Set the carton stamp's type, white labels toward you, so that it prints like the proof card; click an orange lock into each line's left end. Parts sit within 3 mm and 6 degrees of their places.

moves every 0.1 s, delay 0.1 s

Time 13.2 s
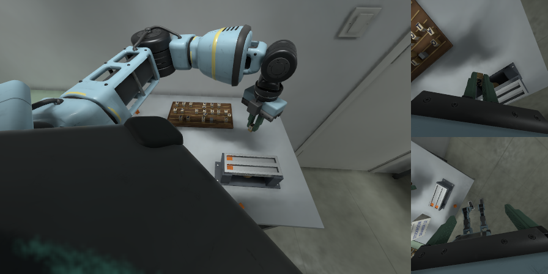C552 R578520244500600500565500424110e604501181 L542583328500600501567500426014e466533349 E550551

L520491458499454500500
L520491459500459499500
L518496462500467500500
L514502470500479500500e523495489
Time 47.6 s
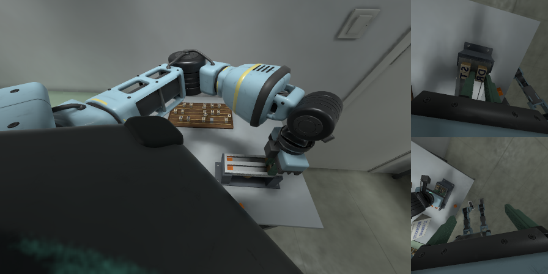C552 R578521244500600500565500424110e604501181 L549593295500600500494500400022e487542341 E550551

L498484505
L496481512
L491485527
L485494545e468494514
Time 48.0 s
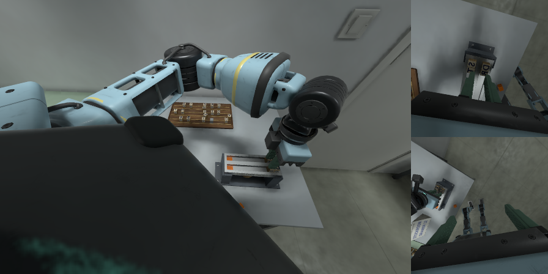C552 R578521244500600500565500424110e604501181 L548587299500600500494500400022e485539343 E550551

L480503557e458499516
L478508562e456503514
L478511564e457505511
L478511565e460504508
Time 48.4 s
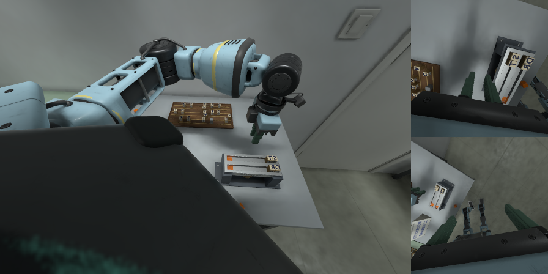C552 R578521244500600500565500424110e604501181 L539588324500600500494500400022e469539349 E550551

L479510564500499500500e465503505
L479511564e472503503
L479511564e477504501
L478511565e483503501
